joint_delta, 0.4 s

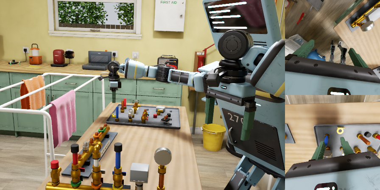R joints 103 83 -65 51 -97 97 -9, 373 -771 132, -1 0 -100, -41 -91 0, 49. L joints 133 39 -72 96 -75 115 -118, 487 209 323, 0 0 -100, 0 -100 0, 110. Torso joints 385. Base. Camera 984 629 556, -49 -84 -25, -87 50 4

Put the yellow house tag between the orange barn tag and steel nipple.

R433485484405546424564500 B500500500
